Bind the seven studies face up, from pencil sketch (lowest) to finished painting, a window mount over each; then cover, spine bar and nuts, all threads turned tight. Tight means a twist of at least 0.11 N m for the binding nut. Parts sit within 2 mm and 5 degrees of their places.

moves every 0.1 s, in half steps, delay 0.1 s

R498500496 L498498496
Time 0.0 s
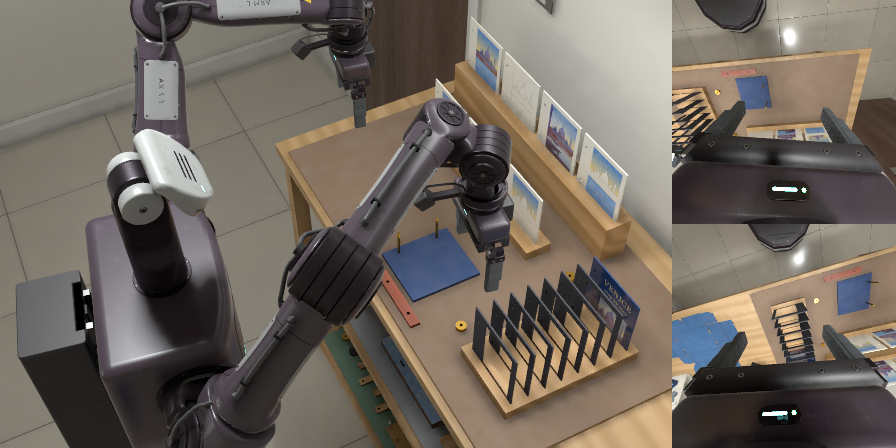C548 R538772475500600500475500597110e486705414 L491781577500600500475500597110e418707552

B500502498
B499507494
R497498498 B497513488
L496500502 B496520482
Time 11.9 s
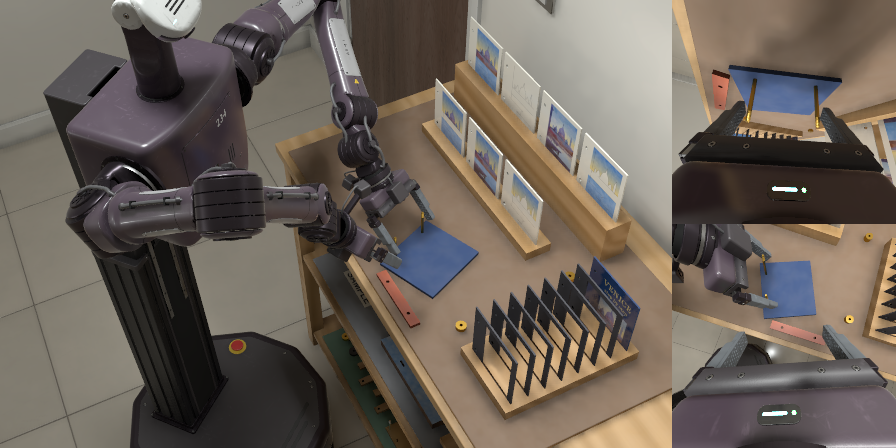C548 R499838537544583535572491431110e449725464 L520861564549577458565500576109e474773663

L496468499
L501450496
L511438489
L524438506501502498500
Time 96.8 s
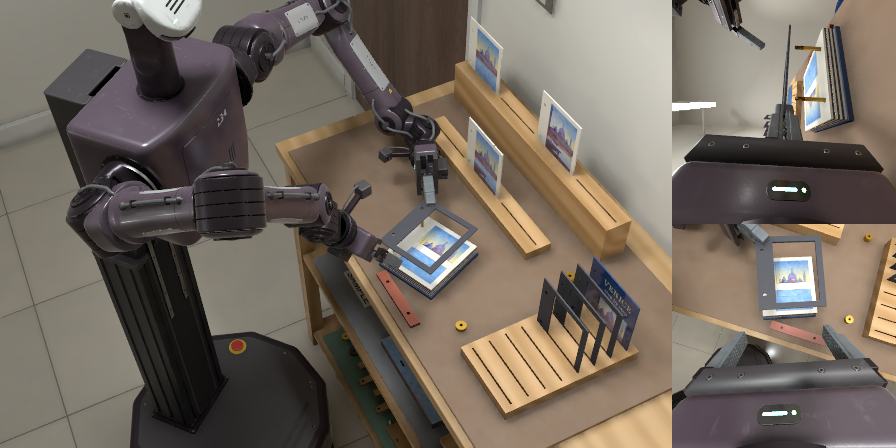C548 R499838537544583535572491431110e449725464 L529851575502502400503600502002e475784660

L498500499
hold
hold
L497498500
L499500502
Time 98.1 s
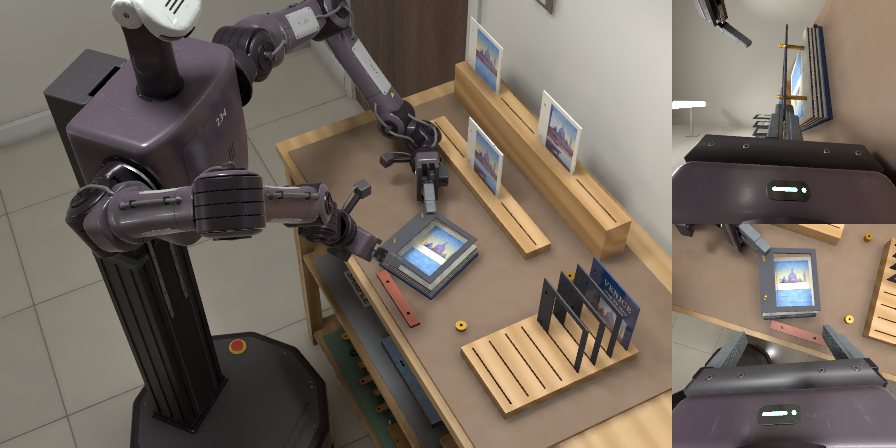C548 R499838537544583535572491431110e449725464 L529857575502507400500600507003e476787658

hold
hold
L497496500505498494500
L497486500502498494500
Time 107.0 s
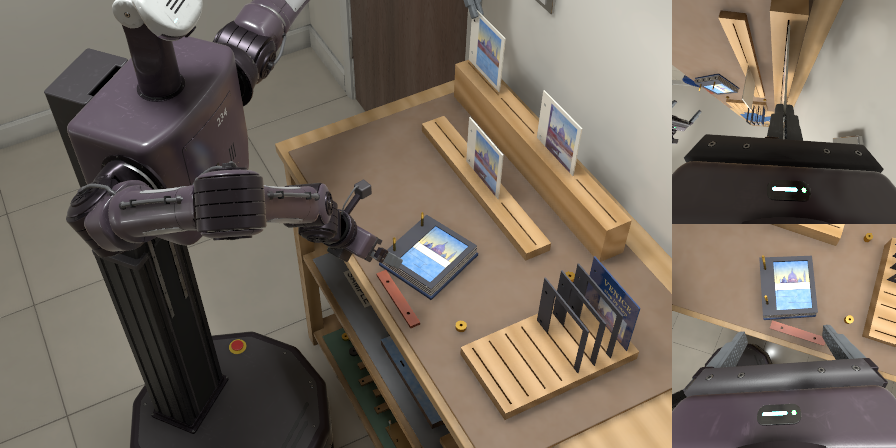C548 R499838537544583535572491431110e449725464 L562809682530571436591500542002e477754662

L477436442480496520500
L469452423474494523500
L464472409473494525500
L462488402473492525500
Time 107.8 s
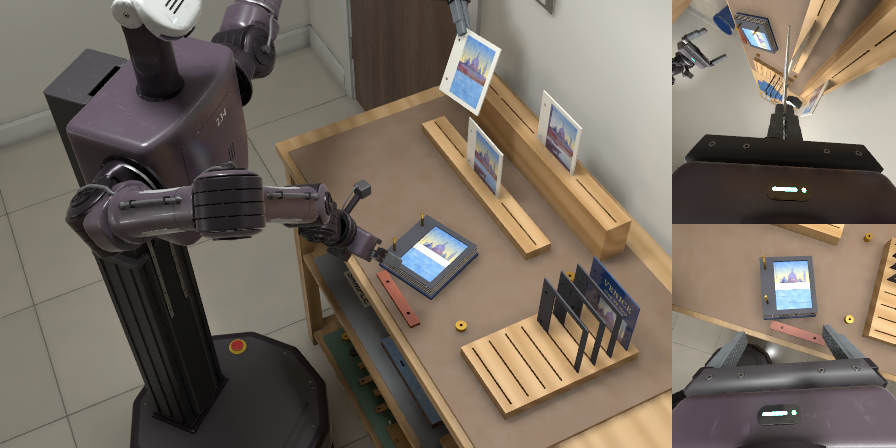C548 R499838537544583535572491431110e449725464 L551799650516554418579542544002e462739665

L464530403476494527500
L464534406479494527500
L464538406481496528500
L466542407481496528500e511530506
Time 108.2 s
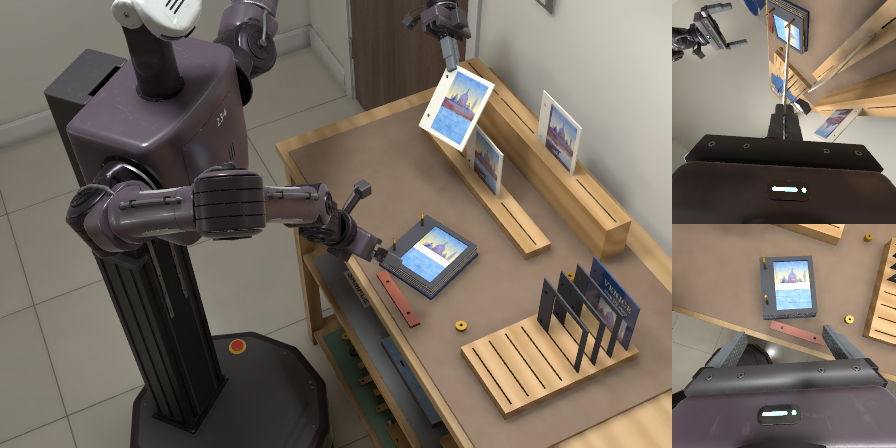C548 R499838537544583535572491431110e449725464 L543807626509541409564567537002e457743667

L469546410482496527500e512534504
L469550413482494529500e516542505
L471550414482496529500
L471554417484496528500
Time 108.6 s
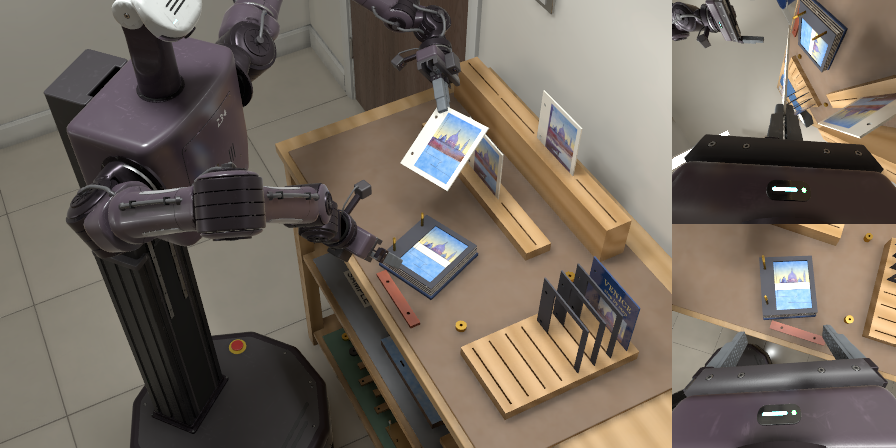C548 R499838537544583535572491431110e449725464 L537818607505529405546584528002e458750668

L474556416484496528500
L476560420482496529500
L479562423482496529500
L481566427482496529500
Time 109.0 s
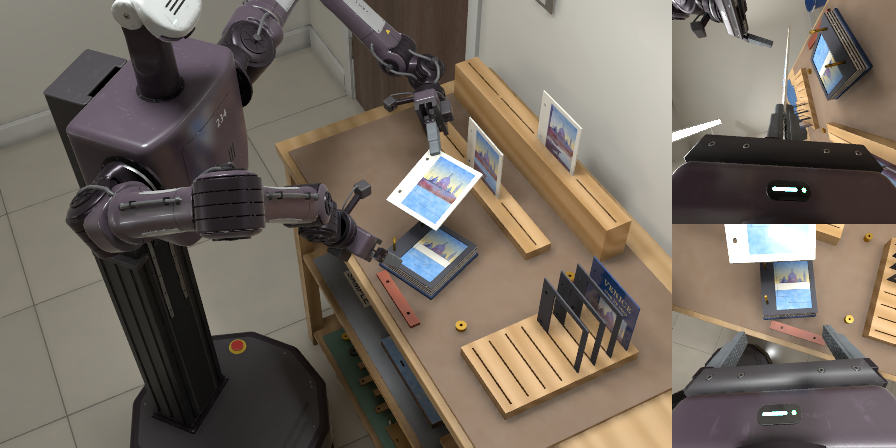C548 R499838537544583535572491431110e449725464 L532831589502517402525595517002e466760667

L484570432482496529500
L488566450486496525500
L491554470488496519500
L493538487493498509500
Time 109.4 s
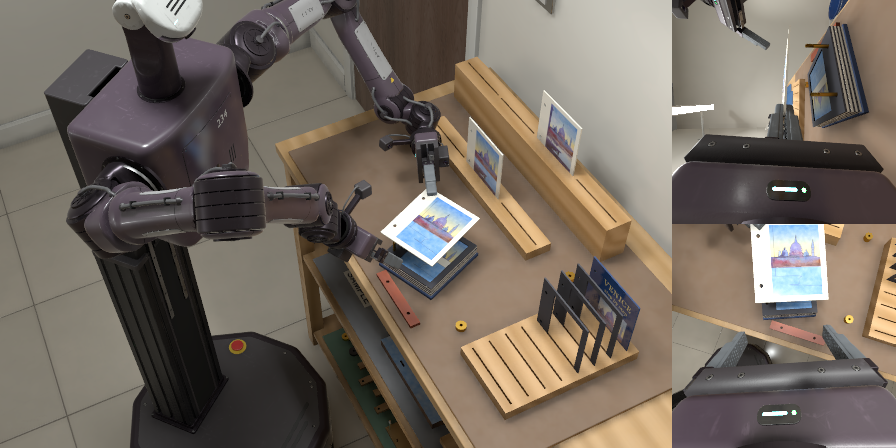C548 R499838537544583535572491431110e449725464 L529846576503506400504600506002e480774659

L496522495
L498512499
L498506499
hold
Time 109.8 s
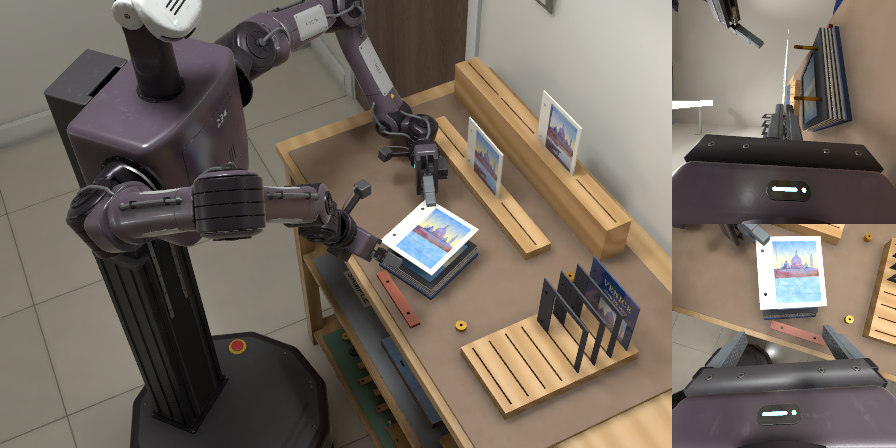C548 R499838537544583535572491431110e449725464 L529851575503504400502600504002e483781656

hold
hold
L497498500
L494500501
L496504499
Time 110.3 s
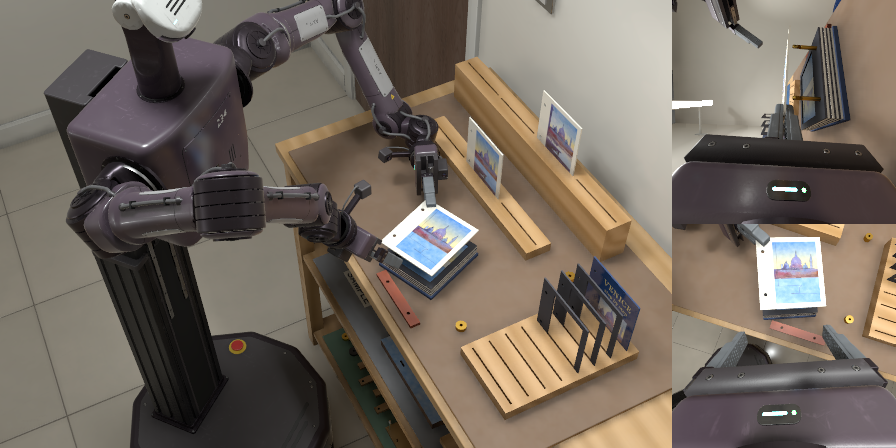C548 R499838537544583535572491431110e449725464 L529852575503504400502600504002e483782655

L497508498
L498512499503500502500
L497518500505500504500
L496524499509500502500
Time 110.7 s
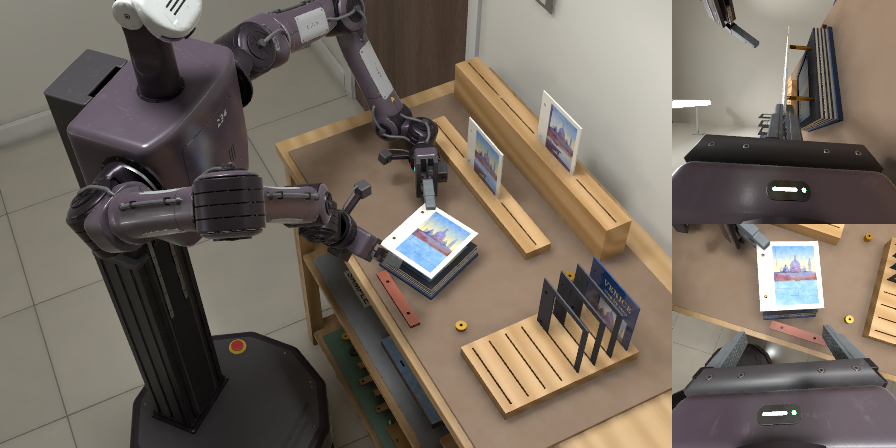C548 R499838537544583535572491431110e449725464 L529854575503505400500600505002e483783655

L497526498508500499500
L498516499507500498500
L497504498
hold
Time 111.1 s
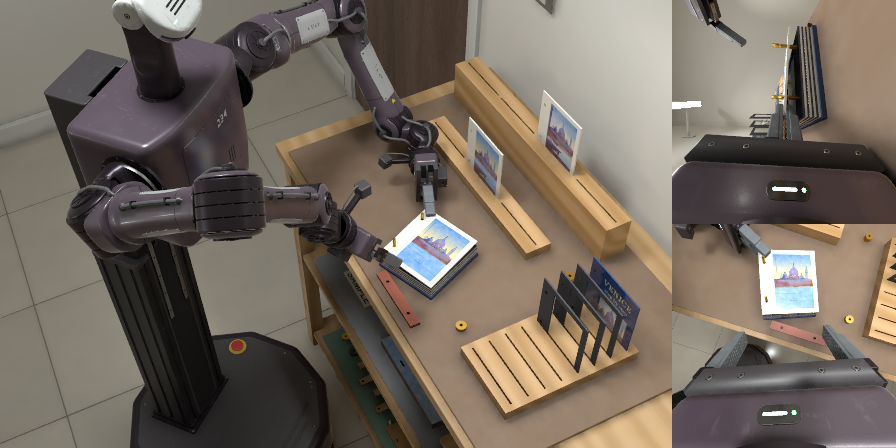C548 R499838537544583535572491431110e449725464 L529859575503510401501599510002e484784654

hold
L496498499500500500510
hold
hold
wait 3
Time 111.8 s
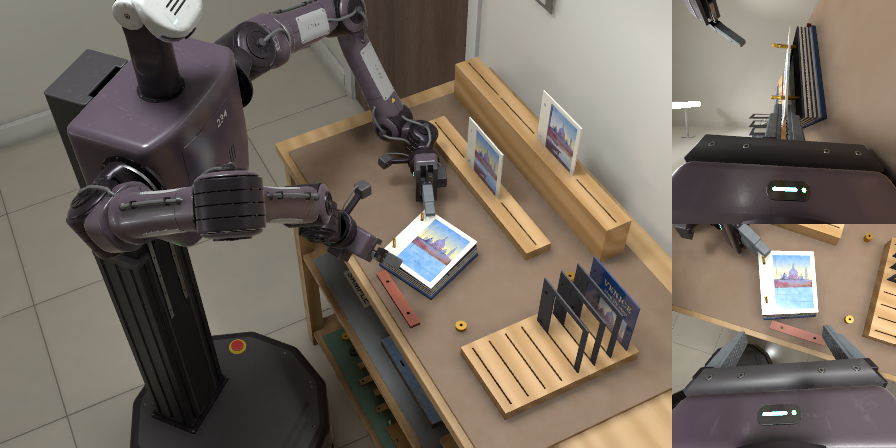C548 R499838537544583535572491431110e449725464 L529859575503511401501599511012e484783654

L498498503
L498498526507500501500
L496496550516500499500
L497490563520500500500
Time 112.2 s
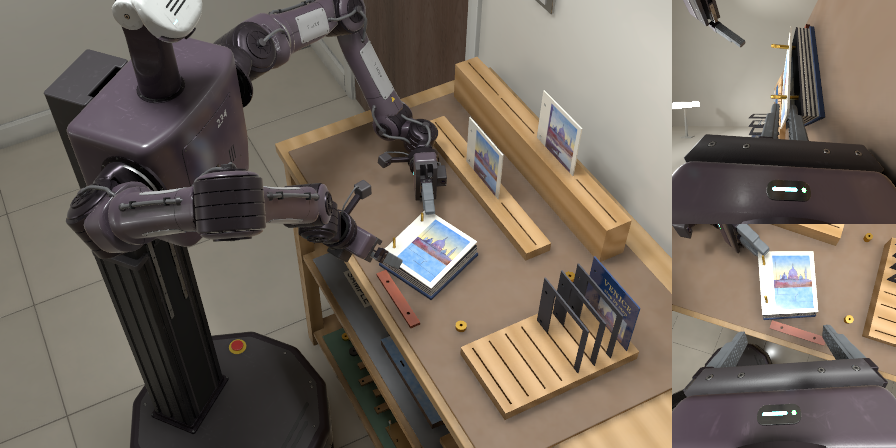C548 R499838537544583535572491431110e449725464 L529859577503513401500599513012e483782655

L497484559521500499500
L507472523520504488500
L516460479518508476500
L525456451518512471500
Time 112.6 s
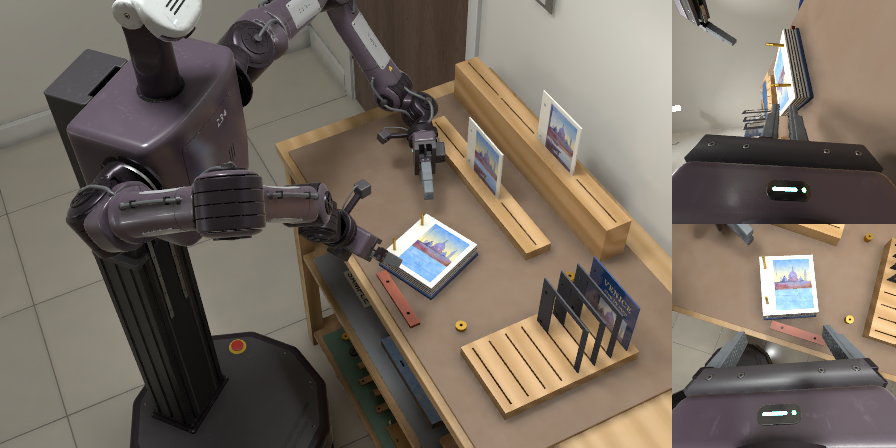C548 R499838537544583535572491431110e449725464 L529856588503527404504596527012e477770662

L531458441519512469500
L535460436520512470500
L534460433519512472500
L535460429518510471500
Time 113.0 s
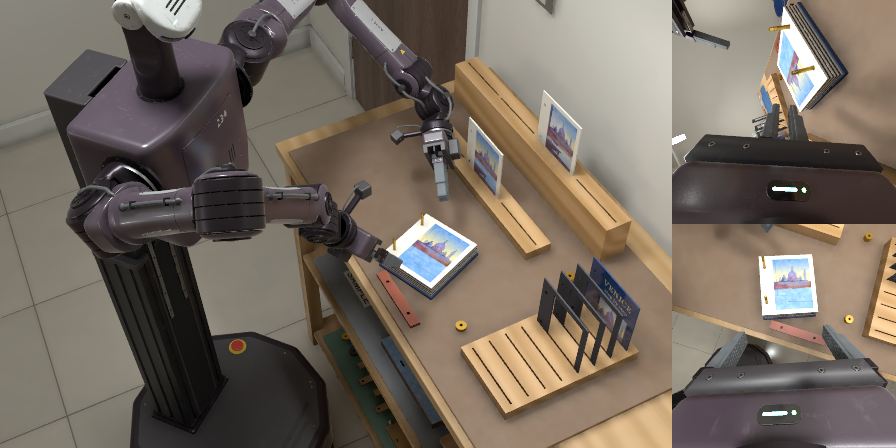C548 R499838537544583535572491431110e449725464 L537847576503540408528588539012e475767663

L538462428518510471500
L539464427518512471500
L540464425518512471500
L540466425516510472500
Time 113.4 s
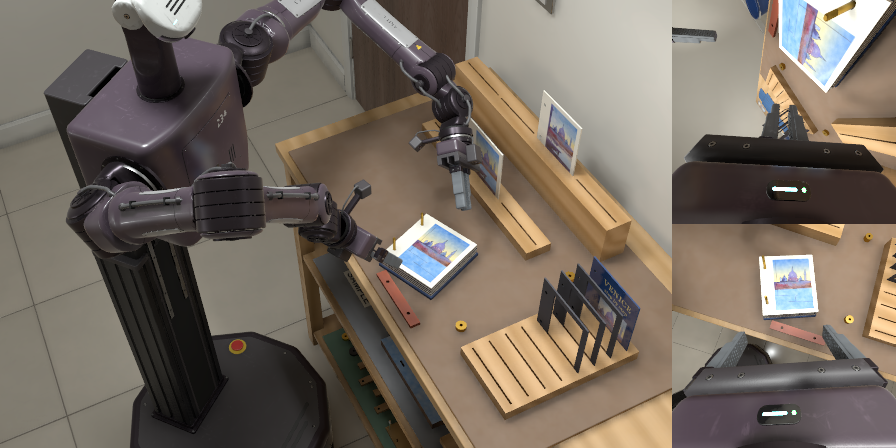C548 R499838537544583535572491431110e449725464 L545839560505551414550573546012e482768659

L540468425518510471500
L542470423518510471500
L542472423518510471500e559494440
L542474423516510469500e555490436
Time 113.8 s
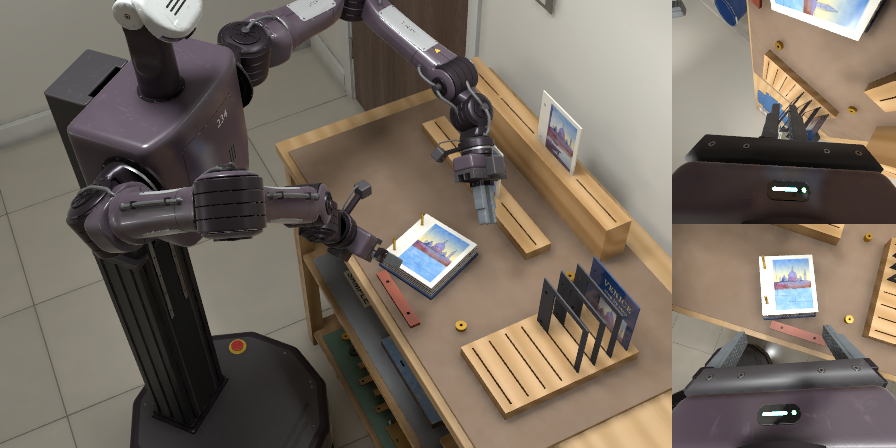C548 R499838537544583535572491431110e449725464 L555832544510560421568554549012e493769649

L542476423516510469500e554490430
L543478425518510471500e552488424
L542482426518510471500
L540486429518510471500
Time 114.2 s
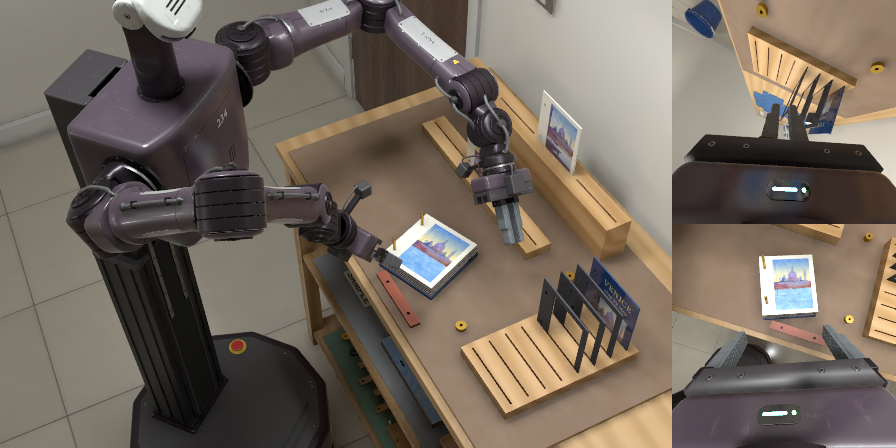C548 R499838537544583535572491431110e449725464 L565827527518566428582530549012e505766635

L537490435518510471500
L532494452515510474500
L523500470512508479500
L513500487507504488500
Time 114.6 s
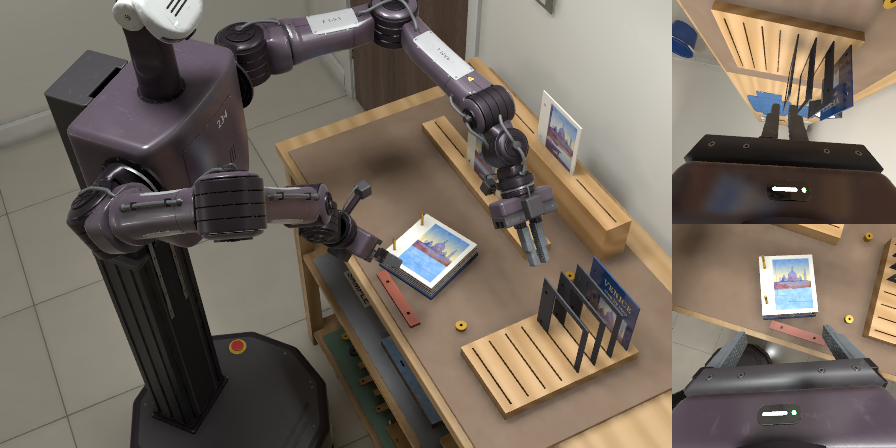C548 R499838537544583535572491431110e449725464 L574825513527570434590506544012e511764619

hold
L497498500
hold
hold
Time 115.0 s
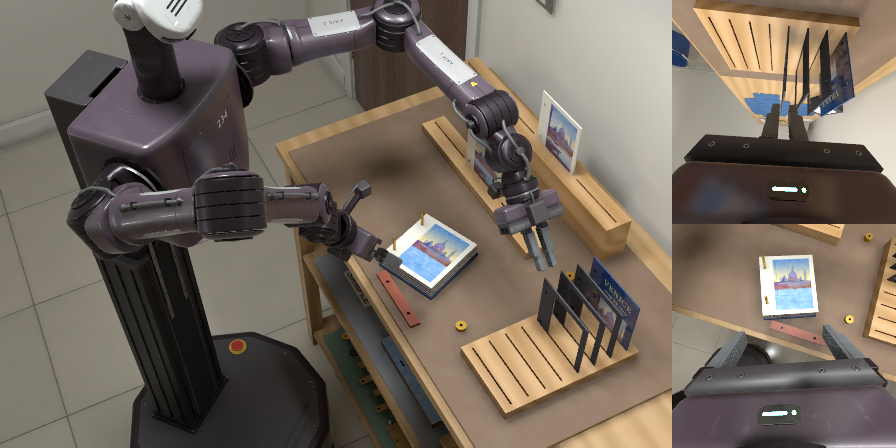C548 R499838537544583535572491431110e449725465 L576825511530571436591500542012e512763617

hold
hold
L496500499
hold
hold
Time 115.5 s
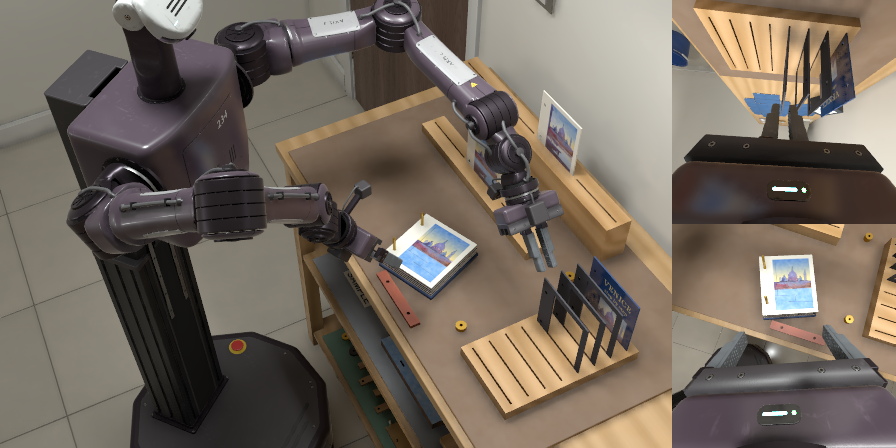C548 R499838537544583535572491431110e449725464 L576826511530571436591500542012e512763617

hold
L504524485500500500504
L508550473
L507552475e509522459
L505534484e505512471
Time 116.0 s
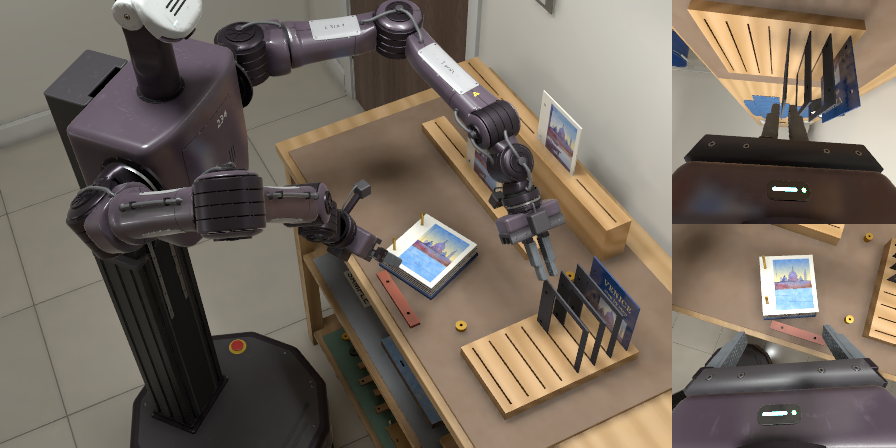C548 R499838537544583535572491431110e449725464 L577831508529571436591500542016e513766613

L501514493
hold
L494498501
hold
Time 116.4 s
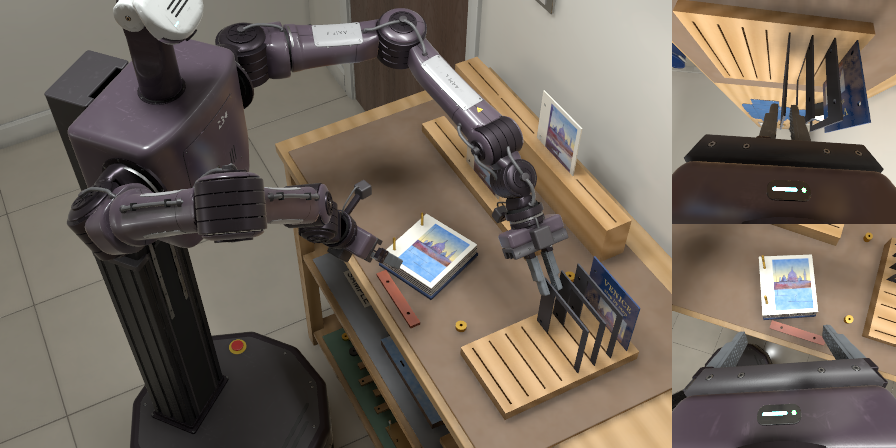C548 R499838537544583535572491431110e449725464 L579836506530571436591500542016e514768610

hold
hold
L497498500500500500484
hold
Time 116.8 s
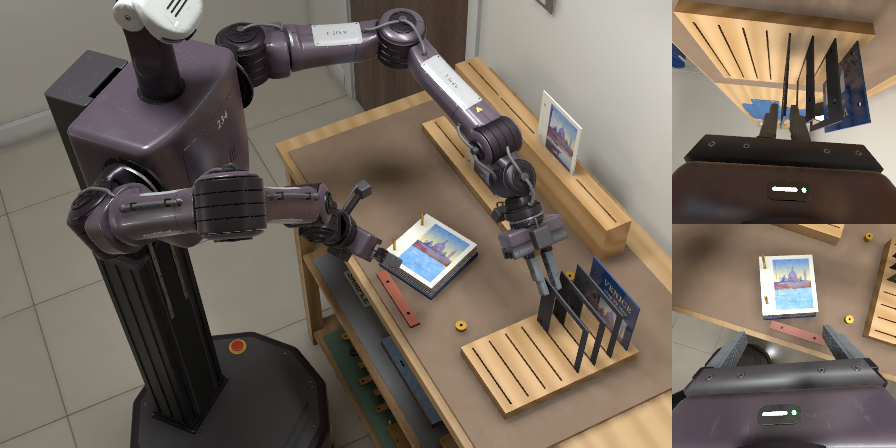C548 R499838537544583535572491431110e449725464 L578837506530571436591500542016e514768610

hold
hold
hold
hold
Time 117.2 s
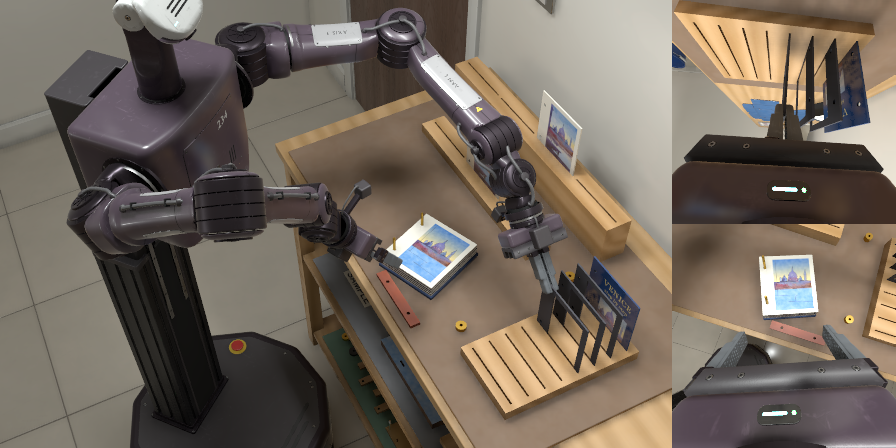C548 R499838537544583535572491431110e449725464 L578836506530571436591500542002e514768610

L497488498
L497472498
L496454499
L497444500
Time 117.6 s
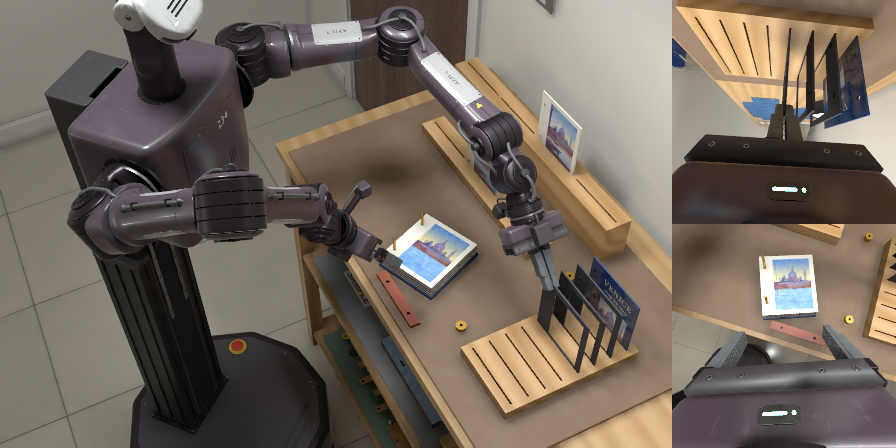C548 R499838537544583535572491431110e449725464 L578833506530571436591500542002e514767610

L489450507495498506500
L476472522485496519500
L465492539479494527500
L458500551477494530500e479514562
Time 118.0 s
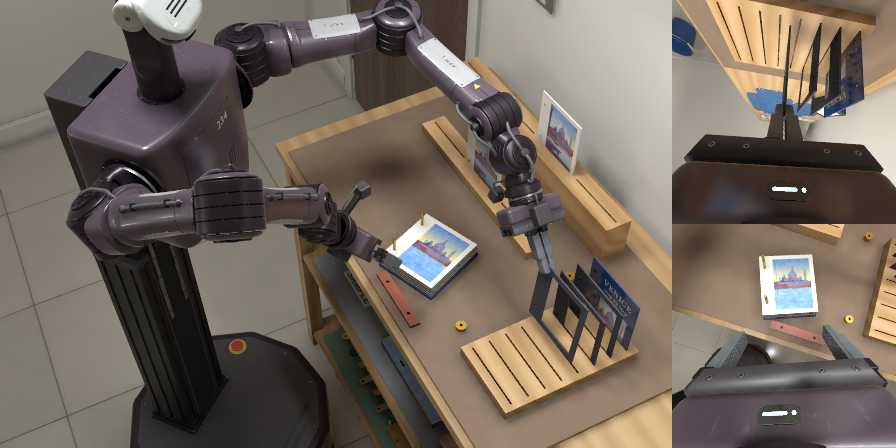C548 R499838537544583535572491431110e449725464 L575825510525569432589512544002e513764615

L450504558478492531500e477516566
L448506561478492531500e470524568
L445510561477494530500e460522571
L447508562477494530500
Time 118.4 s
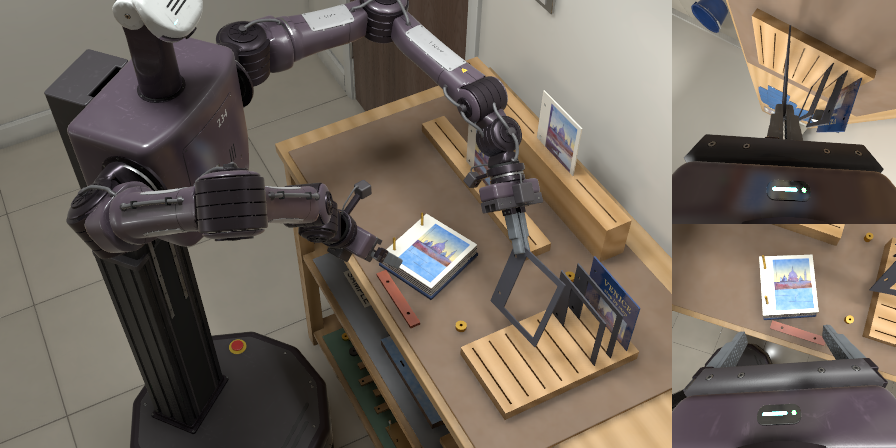C548 R499838537544583535572491431110e449725464 L565826523514561422580539545002e506769631

L445510564478492531500
L447512565480492530500
L447514565478494528500
L447514565477494530500
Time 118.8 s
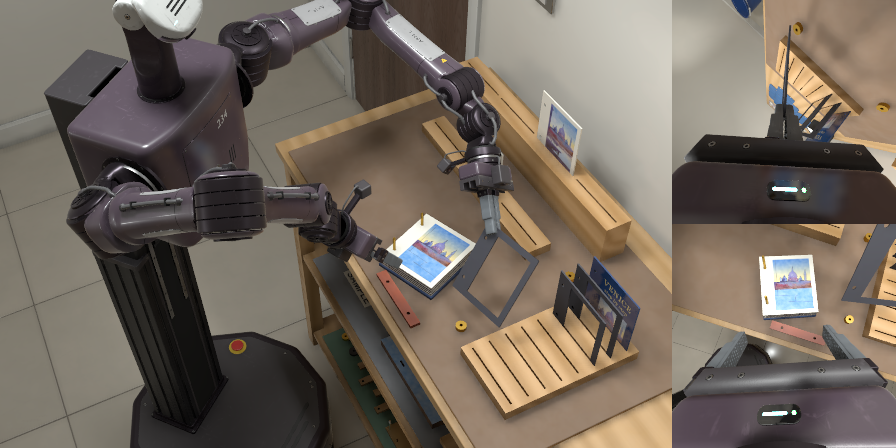C548 R499838537544583535572491431110e449725464 L554829537506549413566563541002e496771646

L448514566477492530500
L450516565477492530500
L450520565477494530500
L454522563478494528500
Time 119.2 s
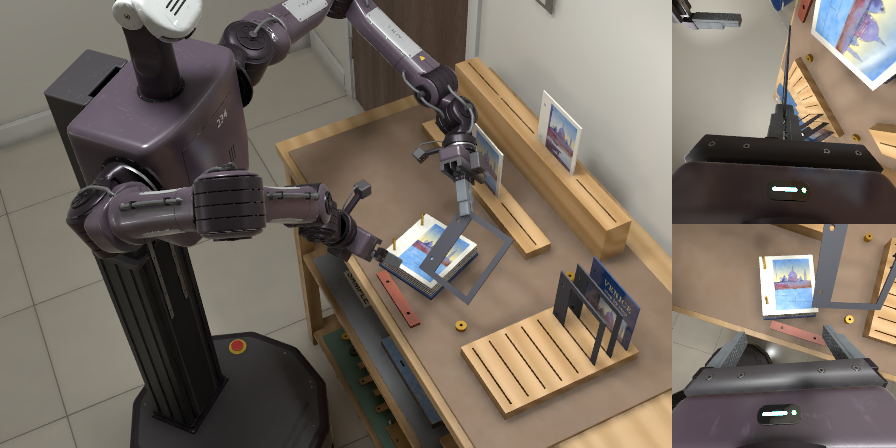C548 R499838537544583535572491431110e449725464 L543833552502534406546583531002e484771657

L457524562478492528500
L459526562477492530500
L463530557477494530500
L465536554477494530500
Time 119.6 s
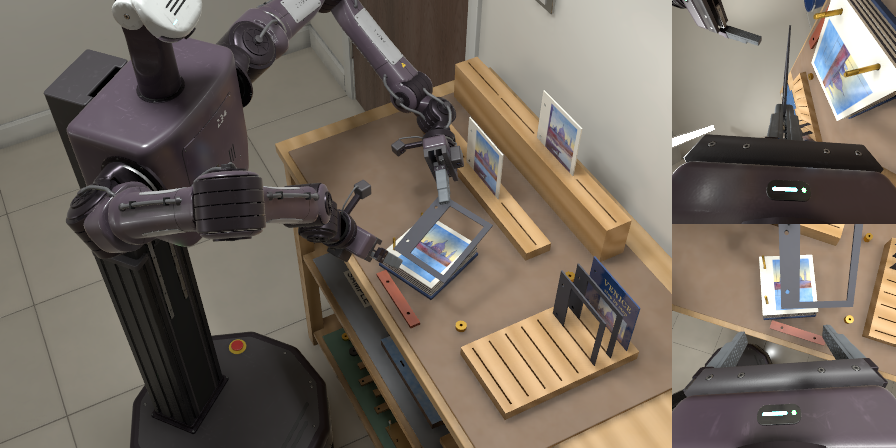C548 R499838537544583535572491431110e449725464 L534839566501518402524595517002e478770661

L471540544479494527500
L481540528483494522500
L489534514489496514500
L493526502494498505500
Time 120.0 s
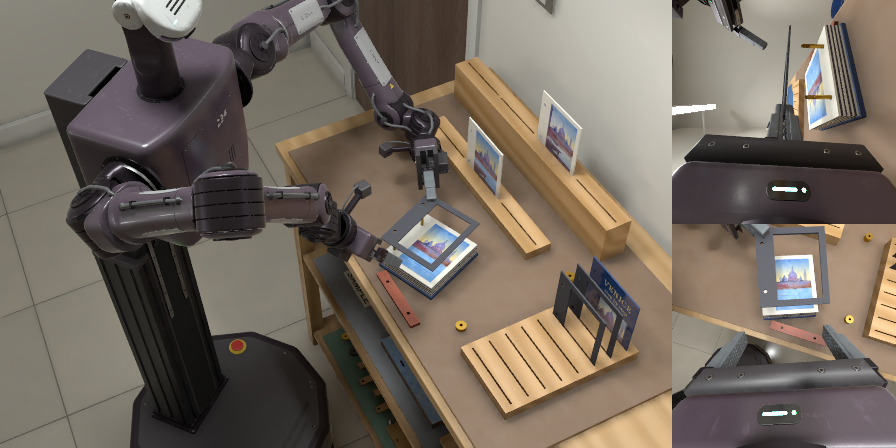C548 R499838537544583535572491431110e449725464 L529848575503504400505600504002e480778659

L497516498e512522484
L498508499
hold
L497500498
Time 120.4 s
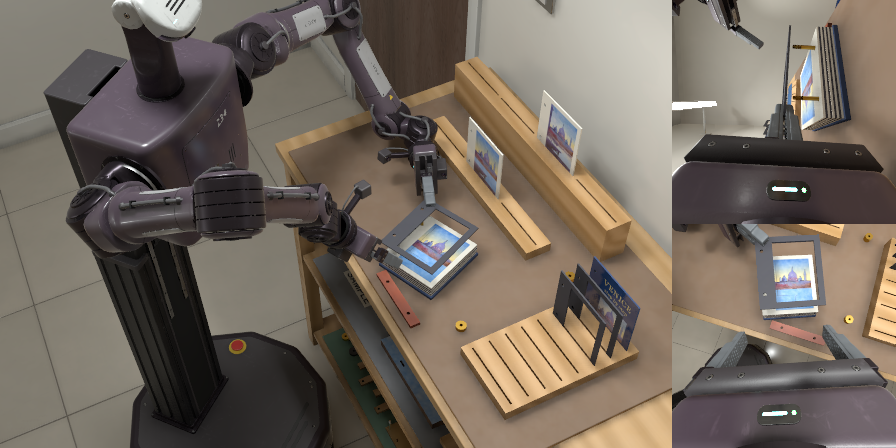C548 R499838537544583535572491431110e449725464 L529851575503502400504600502002e481783656

hold
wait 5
L498496499
hold
hold
